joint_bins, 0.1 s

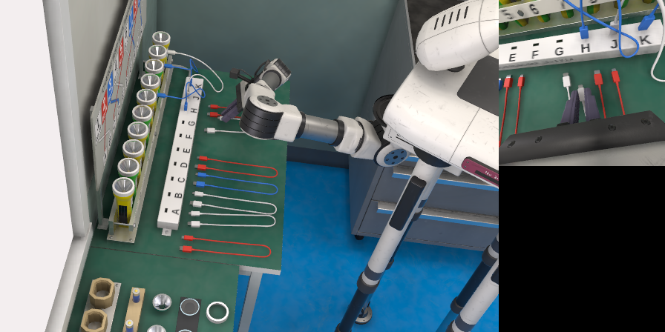R joints -46 107 107 125 118 83 60, 728 -10 820, 47 35 -81, 59 -81 -1, 11. Torso joints 562. Base. Camera 24 1297 2285, 28 -60 -75, -84 -53 12

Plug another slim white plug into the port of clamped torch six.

128 128 128 128 128 128 128 0 128 128 128 128
